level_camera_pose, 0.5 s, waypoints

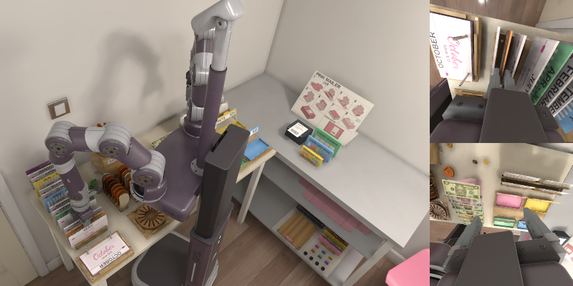R 37 1063 1367, 0 100 0, 44 0 90, 94. L -367 1319 763, 0 100 0, -70 0 72, 12. Base. Camera 1434, 9 71 70, 99 -13 0
R509766592500600500544500590094 L408830441500600500430500572012 B500500500

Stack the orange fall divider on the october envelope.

R509766592500600500545500590094 L408832441500600500430500572000
